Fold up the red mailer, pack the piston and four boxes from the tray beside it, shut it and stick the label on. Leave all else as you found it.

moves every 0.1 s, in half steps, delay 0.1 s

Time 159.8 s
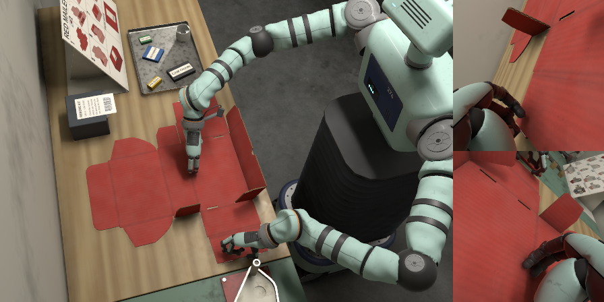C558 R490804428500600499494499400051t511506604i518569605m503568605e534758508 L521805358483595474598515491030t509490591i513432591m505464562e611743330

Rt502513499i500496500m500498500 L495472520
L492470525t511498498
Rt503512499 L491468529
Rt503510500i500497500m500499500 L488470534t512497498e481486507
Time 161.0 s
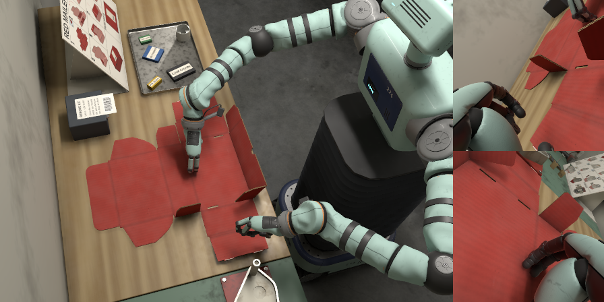C558 R490804428500600499494499400048t511509604i518570605m503569605e534758508 L530791367469595494595530487027t520488590i513432591m505464562e624735326

L533538535
L514526521
hold
L499500502500500500500
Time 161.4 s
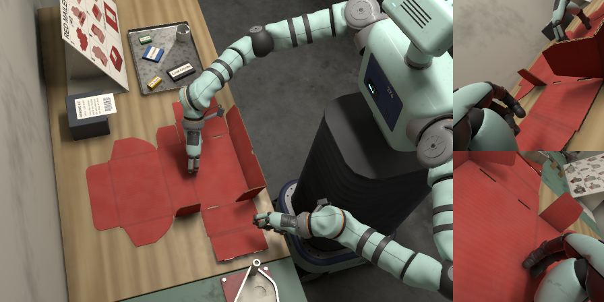C558 R490804428500600499494499400048t511508604i518570605m504568605e534758508 L539796374463593506592538486028t513489591i513432591m505464562e632741325

hold
hold
L488496476485492489500
L480494451470486479500
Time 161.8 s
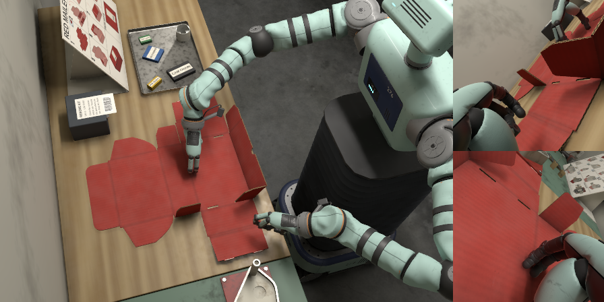C558 R490804428500600499494499400048t511508604i518569605m504568605e534758508 L539797373464593504592537486028t513489591i513432591m505464562e632742325

L471494441465484474500
L460496440465482476500
L438510447477488483500e441498512
L420526460490496492500
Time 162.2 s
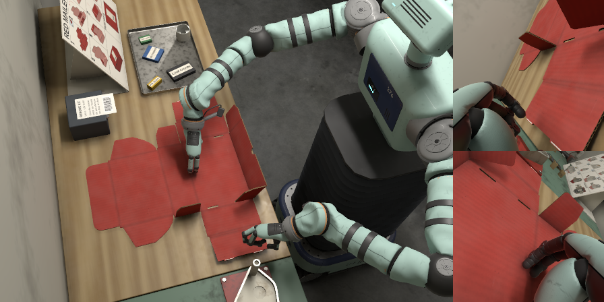C558 R490804428500600499494499400048t511508604i518569605m504568605e534758508 L532796359481596477598518491028t513489591i513432591m505464562e623737326

L439540480
L473550498
L491542504
L497526503
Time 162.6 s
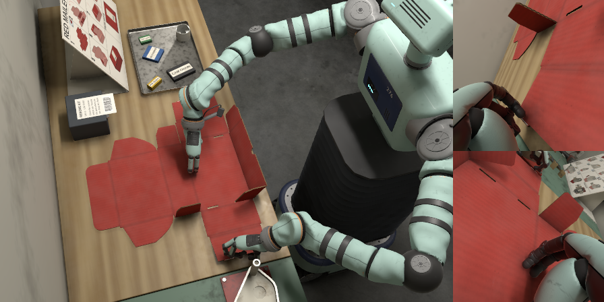C558 R490804428500600499494499400048t511508604i518569605m504568605e534758508 L522805355483595475598515492028t513489591i513432591m505464562e613742329

L499514502
Lt499501500
hold
Lt501502500
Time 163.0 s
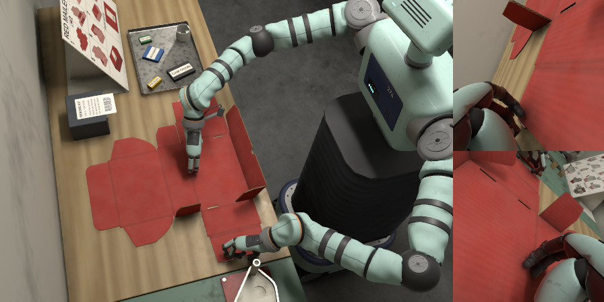C558 R490804428499600499494499400048t511509604i518570605m503569605e534758508 L522807356483595475598515492027t511488590i513432591m505464562e613744330

Lt503502500
L495508505
L495508512
L494508516t504502500
L492508518t505502500
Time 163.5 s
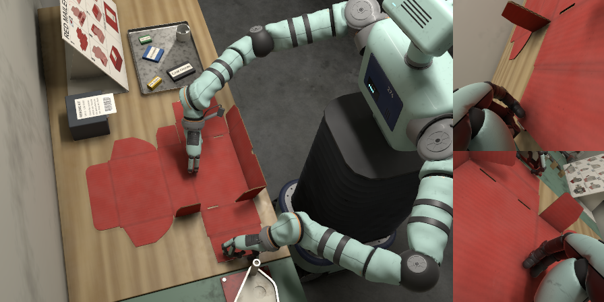C558 R490804428499600499494499400048t511509604i518570605m503569605e534758508 L522807356483595475598515492028t510488590i513432591m505464562e612744330

Lt506502500
L496506509t508502500
L496500507
L496492509t510502500
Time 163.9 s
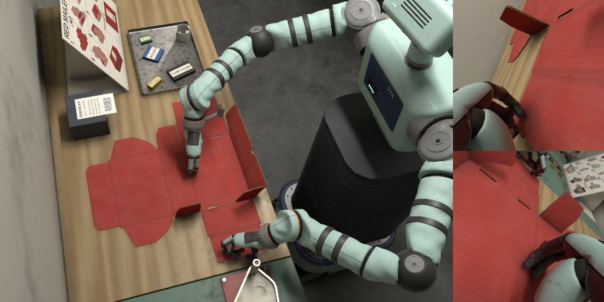C558 R490804428499600499494499400048t511508604i518569605m503568605e534758508 L521807358483595475598515491028t509489590i513432591m505464562e611745331

L497484511
L497478513t509501500
L496474516t509500500
L494472518t509500499
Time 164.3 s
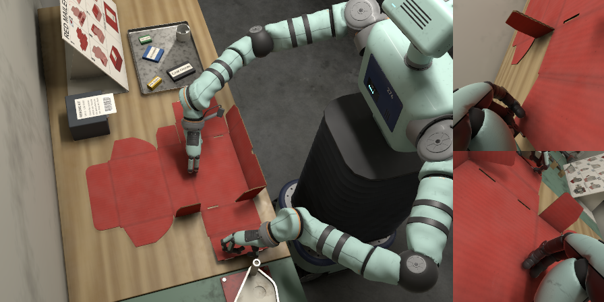C558 R490804428500600499494499400048t511508604i518569605m504568605e534758508 L521803358483595475598515491030t511490591i513432591m505464562e611743330

L493470522t509499499
L492470527
L490470533t509499499
L489472531
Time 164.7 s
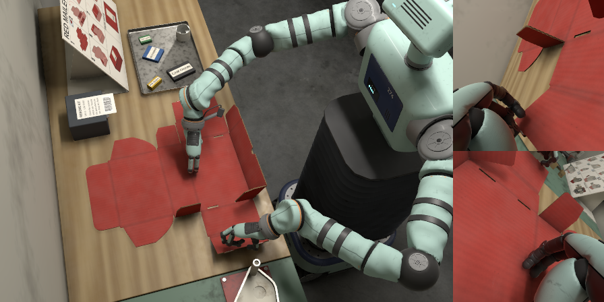C558 R490804428500600499494499400048t511508604i518569605m503568605e534758508 L520797361483595475598515491029t511489591i513432591m505464562e610741330

L497478511t510500499e496484501
L506482490502498501500
L533484500517506510500
L559488523530514521500t505501499
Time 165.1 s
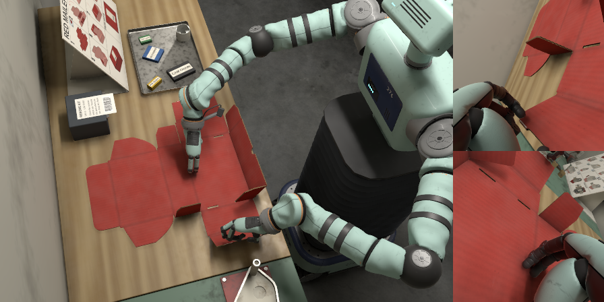C558 R490804428500600499494499400048t511508604i518569605m504568605e534758508 L523791362479596480598519490028t518488590i513432591m505464562e614736328

L573498538535516526500t504501499
L573508544535516524500t501501500
L554526544524512515500t499501500
L534538537t497501500
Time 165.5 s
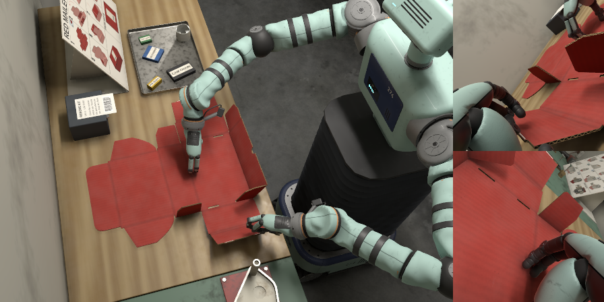C558 R490804428500600499494499400048t510508604i518569605m503568605e534758508 L536792370463593503592537486028t520489590i513432591m505464562e629737325

L514528521t494501500
L502510508t494500500
hold
hold
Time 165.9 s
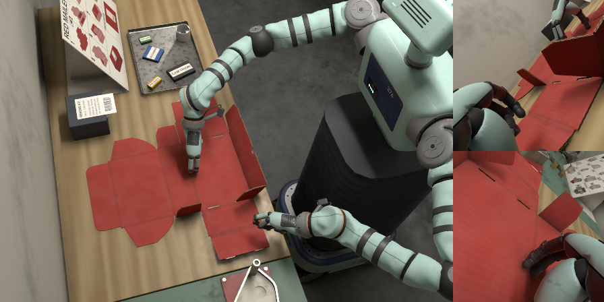C558 R490804428500600499494499400048t511508604i518569605m504568605e534758508 L539797374463593506592538486029t514489590i513432591m505464562e632743325

L501520489
L504540476500498500500
L502540475500496500500
L495532479
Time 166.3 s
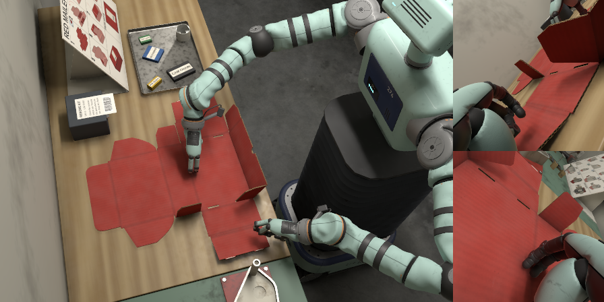C558 R490804428500600499494499400048t511508604i518569605m504568605e534758508 L540802370462593505592538487028t513489590i513432591m505464562e634745325

L482518486
L473504492
L468502494
L467500498
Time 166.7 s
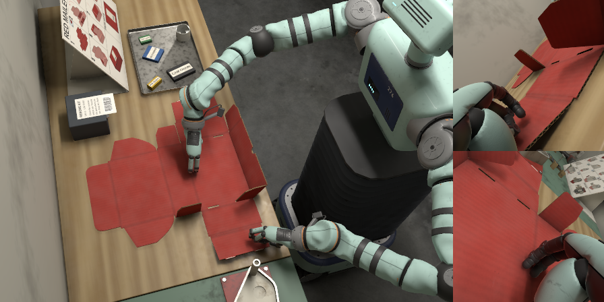C558 R490804428500600499494499400048t510508604i518569605m503568605e534758508 L537805367463593505592538488028t513489590i513432591m505464562e633747326

L474494513e474498502
L481486531e476498502
L483478539500502498500e474498504
L485470541499504496500
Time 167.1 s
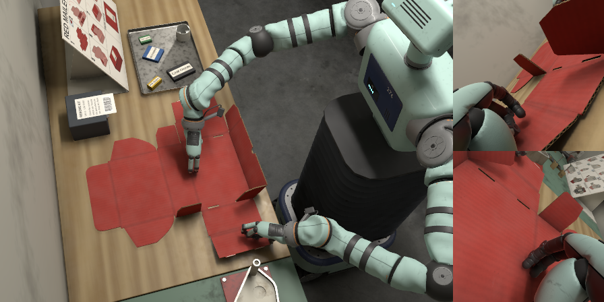C558 R490804428500600499494499400048t511508604i518569605m504568605e534758508 L532803371463593505592538488028t513489590i513432591m505464562e627748326

L487452540499506494500
L485436541498508492500
L481430550500508492500
L477432565500508490500
